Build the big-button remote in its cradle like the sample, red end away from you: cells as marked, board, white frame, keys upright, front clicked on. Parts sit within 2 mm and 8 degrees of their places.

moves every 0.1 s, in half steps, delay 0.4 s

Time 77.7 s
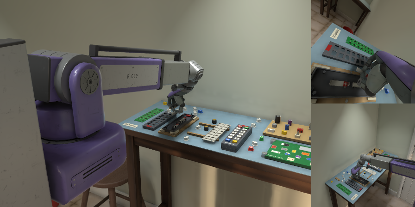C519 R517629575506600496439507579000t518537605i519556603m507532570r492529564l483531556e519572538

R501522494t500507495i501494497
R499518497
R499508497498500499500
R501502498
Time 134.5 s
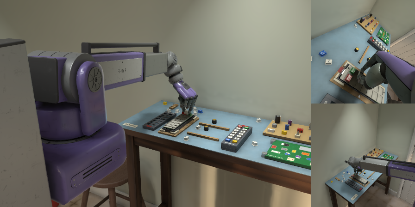C519 R529625577489599509583514445000t515536622i516562622m507533570r492528564l483531557e500568561

R504502498498500499500
R505500499t500508497i501491498
Rt500503499i500497499r500500499
Rt500499500i500501500r500500499l500500499
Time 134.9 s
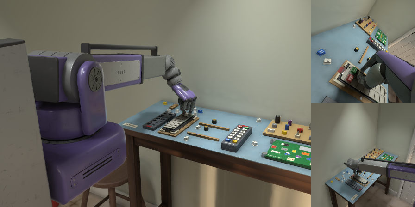C519 R529628577494600504582507444000t515536622i516562622m507533570r492528564l483531557e498572565

Rr499500500l500500499
R501498498t500499500i500501500r499500500l500500501
Rt500499500r500500501l500500501
Rt500497500i499503501r501500500
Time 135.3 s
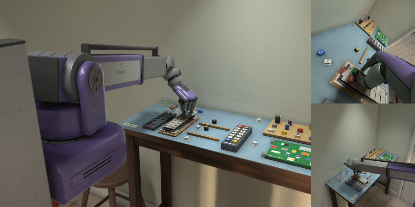C519 R530628577494600504583507444000t515535622i516563622m507533570r493528564l483531556e499572565

Rt500496500
Rt501496500i500503500m500500503r500500502l500500502
Rt500496500i500501500m500500506r499501505l500500508
Ri500499500m500502512r499501505l500500506
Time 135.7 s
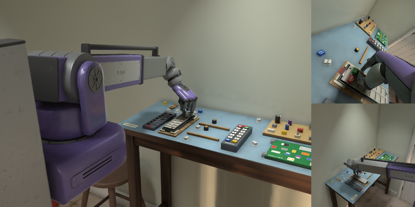C519 R530629577494600504583507444001t515533622i515565622m507533570r492528565l483531556e499572565

Ri500499500m500501506r499503506l500501508
Rm500501503r499502505
Rm499502507r499502504l499501504
R499492497t500501500i500499500r500500504l500500505
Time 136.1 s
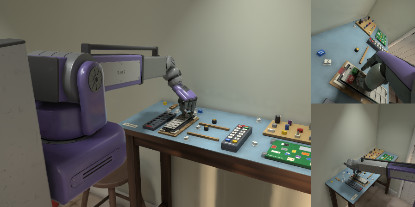C519 R530629577494600504583507444006t515529622i515567623m507533574r492529569l483531561e499572565

R499484497r500500502l500500504
R494478506501500498500m500501502r500500502l500501503
R488476521502500497500t500501500l500501502
R472480546504500493500
